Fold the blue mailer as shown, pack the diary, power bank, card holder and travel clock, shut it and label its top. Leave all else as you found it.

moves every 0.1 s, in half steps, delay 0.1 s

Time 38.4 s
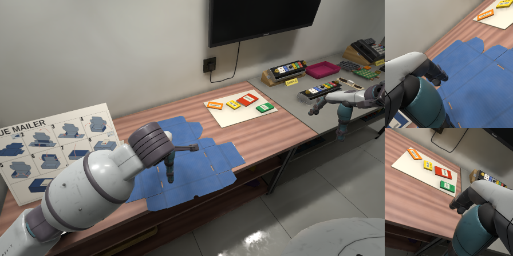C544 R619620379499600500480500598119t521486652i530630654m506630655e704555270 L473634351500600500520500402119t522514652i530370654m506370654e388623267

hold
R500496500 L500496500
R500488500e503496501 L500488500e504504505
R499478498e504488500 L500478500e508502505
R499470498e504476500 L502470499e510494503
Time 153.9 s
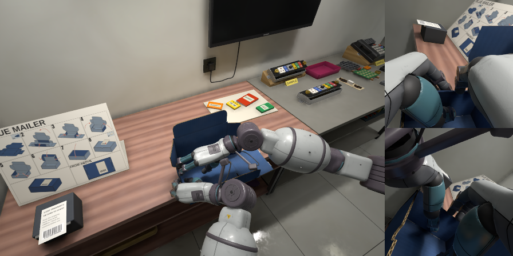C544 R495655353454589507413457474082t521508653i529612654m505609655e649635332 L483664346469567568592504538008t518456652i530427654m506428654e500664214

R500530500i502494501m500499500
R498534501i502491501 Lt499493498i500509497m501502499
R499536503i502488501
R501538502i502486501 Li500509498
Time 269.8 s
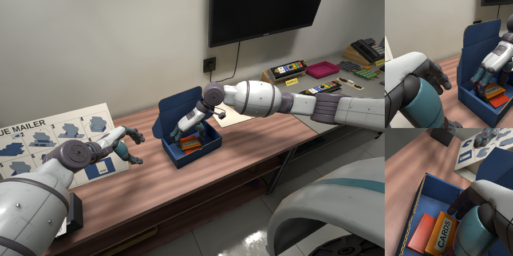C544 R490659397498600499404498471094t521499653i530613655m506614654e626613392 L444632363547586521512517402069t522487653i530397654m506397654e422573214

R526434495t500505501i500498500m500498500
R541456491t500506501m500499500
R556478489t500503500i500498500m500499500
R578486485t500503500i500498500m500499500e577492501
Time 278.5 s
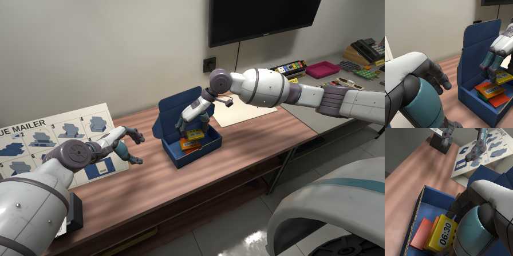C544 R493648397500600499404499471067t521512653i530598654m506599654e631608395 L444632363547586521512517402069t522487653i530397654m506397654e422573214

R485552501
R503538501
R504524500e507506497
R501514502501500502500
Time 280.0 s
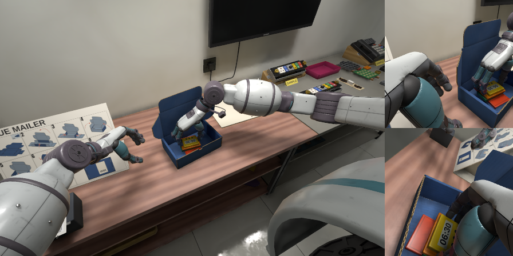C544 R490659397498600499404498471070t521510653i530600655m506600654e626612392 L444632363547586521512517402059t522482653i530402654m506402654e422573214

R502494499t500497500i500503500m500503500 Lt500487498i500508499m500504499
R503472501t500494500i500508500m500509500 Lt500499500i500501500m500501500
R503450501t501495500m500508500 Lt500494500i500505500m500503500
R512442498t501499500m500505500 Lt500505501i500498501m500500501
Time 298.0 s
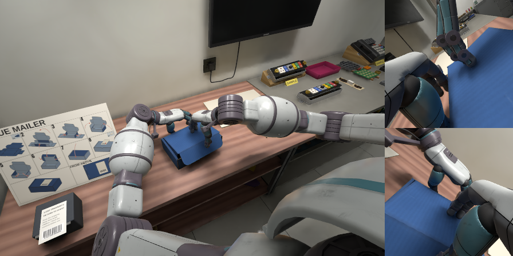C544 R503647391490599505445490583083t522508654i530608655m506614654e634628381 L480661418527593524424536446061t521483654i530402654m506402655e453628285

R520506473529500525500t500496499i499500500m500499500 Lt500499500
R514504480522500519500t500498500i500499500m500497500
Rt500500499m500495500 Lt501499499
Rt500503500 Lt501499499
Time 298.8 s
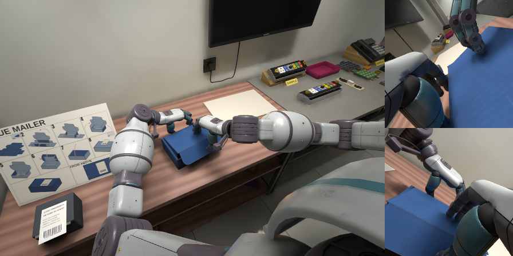C544 R505647387477595519448471580070t522513653i530602655m506606655e643633376 L481661418527593524424536446059t522481653i530401655m506402655e453628285

R504502494508498505500t500494500
R510506486516498513500t500493500
R514508480524500519500t500495500
R510512488524500519500t500499500
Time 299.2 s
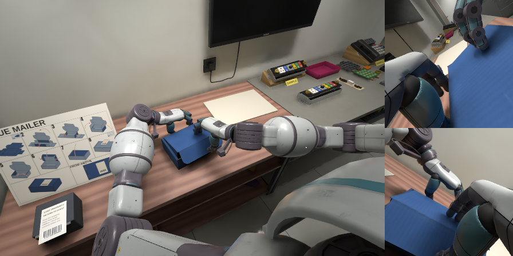C544 R507648385469590529450458576075t521510653i530605655m506605655e649636371 L481661418527593524424536446059t522482653i530402655m506402655e453628285

R500514500518500514500e525510482
R494516507514500510500e514506491
R493510509511500507500e507506491 Lt500500501
R493500511t500501500
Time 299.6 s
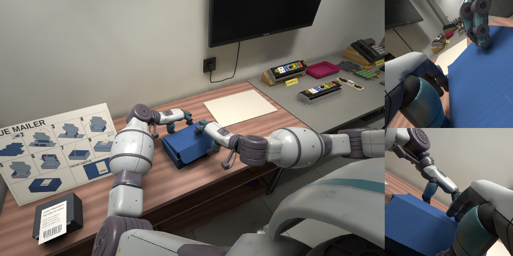C544 R506650386462584539454446571075t521510653i530605655m506605655e652638368 L481661418527593524424536446060t522482653i530402655m506402655e453628285

R492486514497500499500
R489480517489500493500
R488478519483500489500
R488476519480500486500t500503500
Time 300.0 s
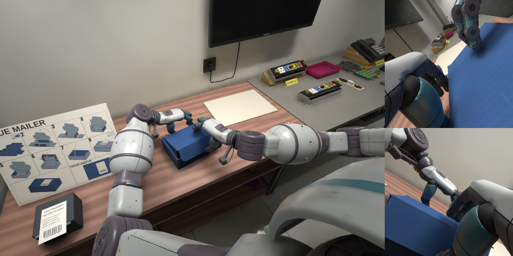C544 R504647389465587535453451573077t521508653i530605655m506605655e650637370 L481661418527593524424536446060t521482654i530402655m506402655e453628285

R487476518477500485500e463472538 Lt500500499
R488474519477500485500t500504500e461470538
R488476519477500485500e461472532
R488482519481500488500e464476524
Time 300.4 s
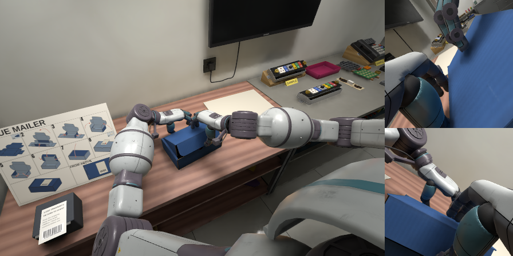C544 R502643392474595520448469580076t521509653i530605655m506605655e642631378 L481661418527593524424536446059t521482653i530402655m506402655e453628285

R488488519486500490500t500504500 Li500499500
R489498517489500493500t500505500
R489504517492500495500
Lt500500501
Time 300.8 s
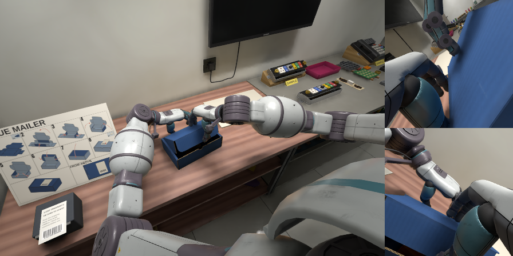C544 R500641395481598510446481582076t521509653i530605655m506605655e636628381 L481661418527593524424536446060t521482653i529402655m506402655e453628285

Li501500500
Rt500505500
hold
R499502503t500505500
R499506503497502499500t501505500
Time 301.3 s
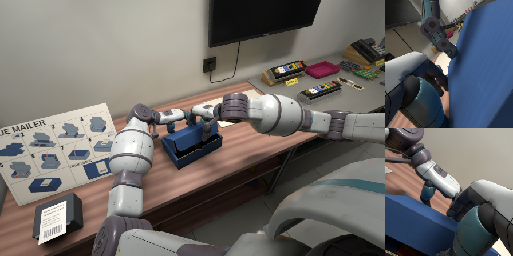C544 R500641396482598509446482582076t521509653i530605655m506605655e635627382 L480661418527593524424536446060t521482654i530402655m506402655e453628285

R499510503497502497500t501506500
R497514503497500497500
R497518503495500498500
R499520503495500498500t500504500 Lt500500499
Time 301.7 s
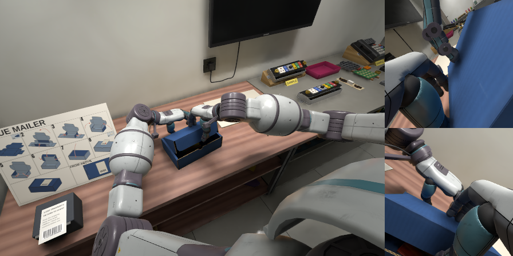C544 R500643396484598506446486583074t521511653i530605655m506605655e634627382 L480661418527593524424536446060t521482654i530402655m506402655e453628285

R496520501
R495522498497500497500
R492522495t500504500 Lt501500500
R486520492492500497500t501504500
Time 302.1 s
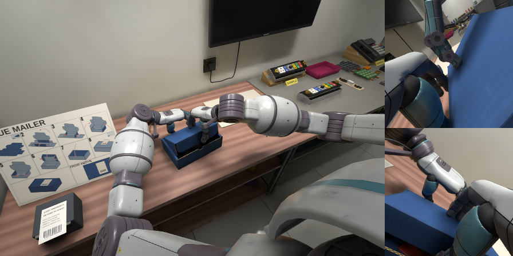C544 R499646396485599505446487583077t520510653i530605655m506609654e633628381 L481661418527593524424536446060t521482653i530402655m506402655e453628285

R484522491m500495501
R485520489490500497500t504505500 Li500499500
R487520488490500495500i501502500m501493501
R488520490t506506501m502492501e487498501
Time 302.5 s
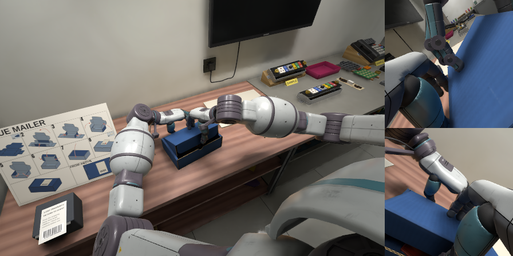C544 R498646395485599504447488584078t518509653i529604655m504611654e632629381 L481661418527593524424536446060t521483653i530403655m506402655e453628285

Rt507507501m502490501
Ri502503500m502490501
Rt506508500m502489501
Rt506508500
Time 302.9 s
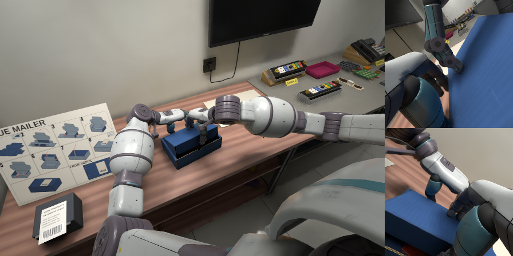C544 R497647395486599505447489584079t520509653i530606654m505610654e630628381 L481661418527593524424536446061t521483653i530402655m506402655e453628285

R493518492t507508500m502488501 Lt501498501
Ri499499500m502488501
Rm502487501
hold
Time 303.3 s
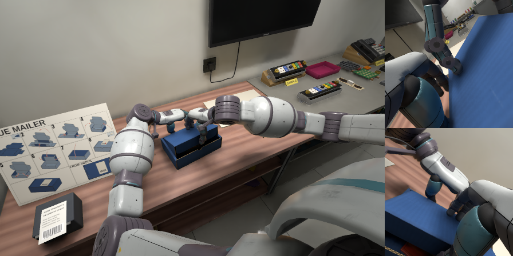C544 R497647395486599505447488584078t520510653i530607654m505609654e630628381 L481661418527593524424536446061t521483654i530402655m506402655e453628285

R495522491485500495500m502487501
R499526492482500492500t506508500m502487500 Lt502498500
R501530491479500489500
R501534491476502488500
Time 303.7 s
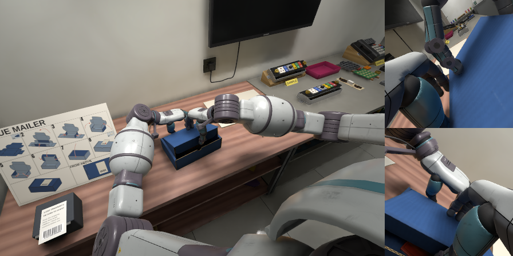C544 R497646395489599503447492584077t523510654i530606654m507609654e629627382 L481661418527593524424536446060t521482654i530402655m506402655e453628285

R501538491475502486500m501485501 Lt501499499
R503540490473502487500t503508499
R503542492t502508499m500483502
Ri500499500m499482502 Lt501500500
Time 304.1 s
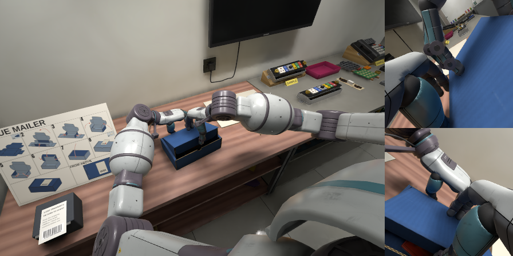C544 R497646395492600499447496585078t524510653i530607654m507610653e627627382 L481661418527593524424536446059t521481653i530402655m506402655e453628285

Rt501508500m499481503 Lt501501500
Rt500508500m499480503
Rm499479503
Rt500508500
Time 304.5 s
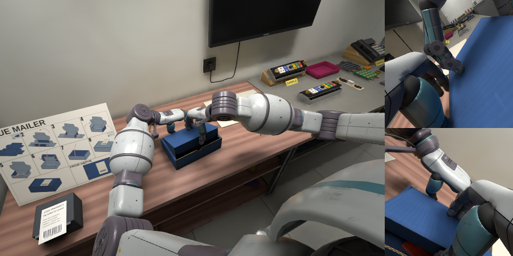C544 R497646395491600500447495585078t523510653i530606654m507610653e627627382 L481661418527593524424536446059t521481653i530402655m506402655e453628285

R505542492t500506500i500501500m499480503 Lt501501501
R505542490t499506500
R505542485477504491500t499505499i500502500 Lt501501501
R505540485480504493500t499503500i500503500m500481502 Lt501501500
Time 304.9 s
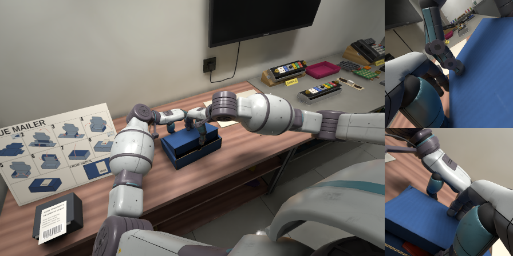C544 R497646394491600501447495585080t522509653i530607654m505611655e627627382 L481661418527593524424536446060t521483654i530402655m506402655e453628285

R506538487i500502500m500479501
R507534489480502493500t500501500i500504500m500481501
R508532488483502494500t500503500i500502500m501479500 Lt501500500
R508530486483502496500t501500500i500505500m501482500
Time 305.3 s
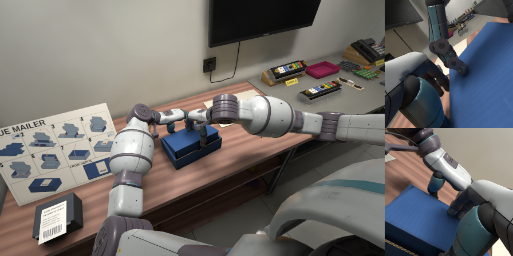C544 R498647393491600502448494585087t521505653i530610654m505614657e628628381 L481661418527593524424536446061t521483653i530402655m506402655e453628285

R508526486485502495500i500502500m501481499
R508522486485500495500t500498500i500505500m500484499 Lt501499500
R506514487t500500501i500501500m500484498
R503504492t500494500i500504500m500498499
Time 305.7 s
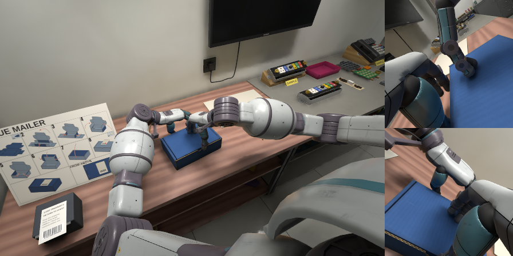C544 R499650391492600499448496585084t522504653i530615655m506602656e629629380 L481661418527593524424536446060t522483653i530402655m506402655e453628285

R504502494t500493500i500505500m500507500
Rm500512500
R502502499m500514500 Lt500499500
R500502500m500513500
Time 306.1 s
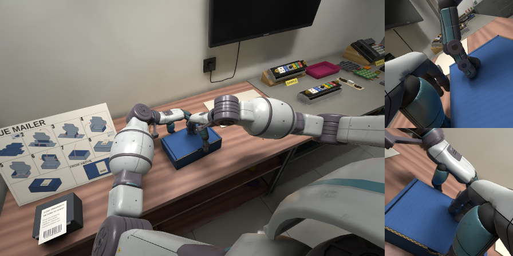C544 R500649390492600496448500585098t521496653i530620655m506609655e629629380 L481661418527593524424536446060t522482653i530402655m506402655e453628285

Rm500512499 Lt499500500
Rm500510499 L500498500t499498500i500501500m500502500
Rm500507499 L497478503494494507500t499495500i500505500m500505500
Rm500501500 L492450507488486513500t500492500i500508500m500509500
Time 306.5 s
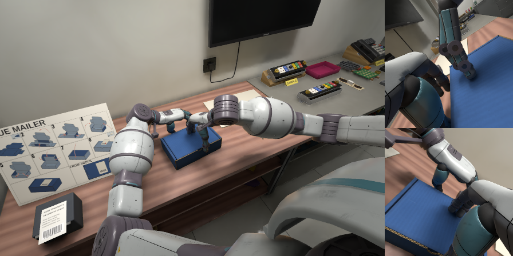C544 R500649390493600496448500585104t521496653i530620655m506621654e629629380 L480660418527594523424535446058t521481653i530402655m506403655e453628285

L483428506486478518500t500490500i500511500m500511500
Rm500498500 L471422498485470516500t500489500i500511500m500511500
L450440470491462505500t500490500i500506500m500506500
R499500498 L432468438501454491500t500497500i500505500m500505500
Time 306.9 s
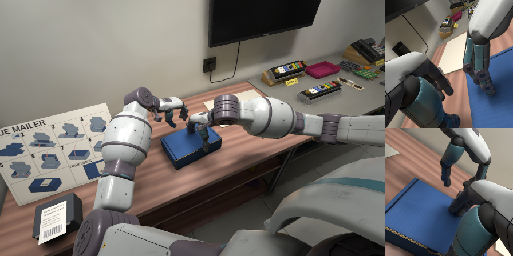C544 R500649390493600495448500585104t521496653i530620655m506621654e629629380 L475645418512598517433520429035t521470654i530414655m506415655e446619285

R494496485506500500500e495498504 L421484421506450483500t500497500i500504500
R492488469511500500500e488500502 L418484420507450480500t500494498i500505499m500504499
R500486455511500500500e490506495 L419486422506450483500t500499500i500501500m500501500
R512490448509502501500e498510490 L421488421506450483500t500499500
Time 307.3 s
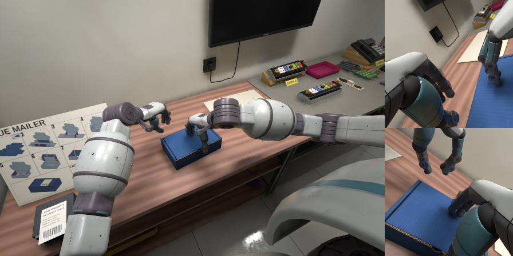C544 R499648386492600500448496585104t521496653i530620655m506621654e628629380 L458640403515596525465529411024t521464653i530419654m506419654e439619261

R522494447e507512489 L428488418507456489500i500499500
R529496446e511512489 L435492413503462497500
R526498456 L441498407501470504500
R520500467 L449500404500478511500
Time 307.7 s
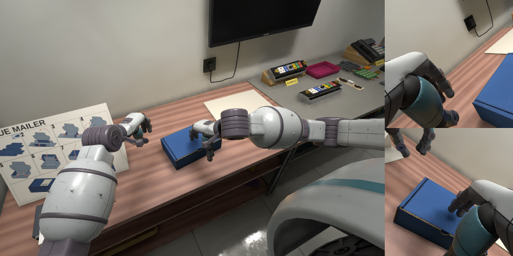C544 R504646375491600504449492586104t521496653i530620655m506621654e629631378 L443637385512594533496534406026t521465653i530419654m506419655e436615234

R510510481 L455502410499482513500
R505520492 L458502418499484513500e491436409
R501522497 L460502423498484511500e495436419
R500514500 L464500428498486511500e508458426
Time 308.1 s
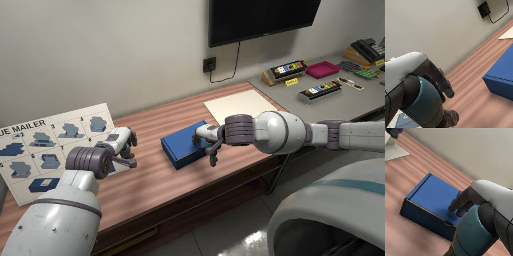C544 R506649371492600503449493586104t521496653i530620655m506621654e631634376 L432637364497594534507534406026t521465653i530419654m506419655e434599207

R500508500 L467500429500486511500e534506432
R500508500 L462502422498484511500e559548430
R500506500 L457504414499482513500e569552427
R500504500 L454502408499482515500e568536425
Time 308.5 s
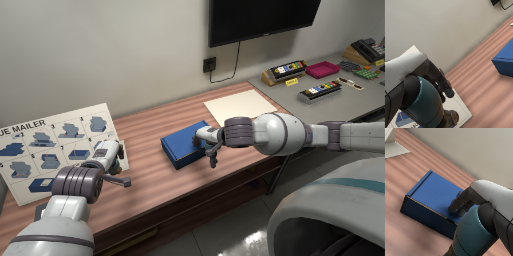C544 R506650371492600503449493586104t521496653i530620655m506621654e631634375 L425637350487593533513535407026t521465653i530419654m506419655e440602196

R500508500 L453502404497480516500e570530426
R500506500 L450500403497480516500e574530431
L450502403497480516500
L450504403497478514500
